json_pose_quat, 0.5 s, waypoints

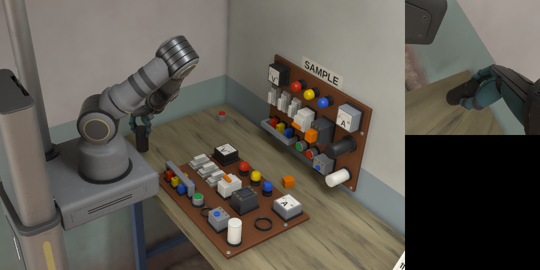R 282 222 91, 0 0 -100, -38 93 0, 36, tips 13 14 104, 19 63 105, 4 63 105. Base. Camera -361 -1138 1081, 45 70 -56, 84 -54 0
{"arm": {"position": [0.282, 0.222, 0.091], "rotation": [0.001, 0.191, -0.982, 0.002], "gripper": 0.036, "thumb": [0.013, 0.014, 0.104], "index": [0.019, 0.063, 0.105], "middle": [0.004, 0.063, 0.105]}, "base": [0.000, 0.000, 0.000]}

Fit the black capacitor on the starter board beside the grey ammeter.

{"arm": {"position": [0.303, 0.131, 0.138], "rotation": [0.000, 0.055, -0.998, 0.002], "gripper": 0.021, "thumb": [0.016, 0.044, 0.095], "index": [0.017, 0.045, 0.100], "middle": [0.004, 0.054, 0.102]}}
